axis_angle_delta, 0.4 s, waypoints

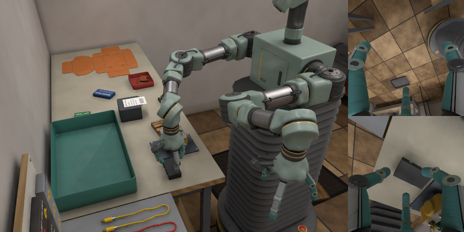R 576 37 69, 0 0 -100, -13 -99 0, 71, tips 0 -44 147, 37 22 147, -38 22 147. L 426 459 217, 0 0 -100, 0 -100 0, 142, tips 0 82 147, 71 -41 147, -71 -41 147. Base. Camera 942 894 903, -34 -76 -55, -90 43 -4

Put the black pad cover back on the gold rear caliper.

right position: 0.1 -0.1 -4.5; rotation: -0.43 -0.86 -0.29 0.3; thumb: 0.0 0.0 0.0; index: 0.0 0.0 0.0; middle: -0.1 0.0 0.0
left position: 0.0 0.0 0.0
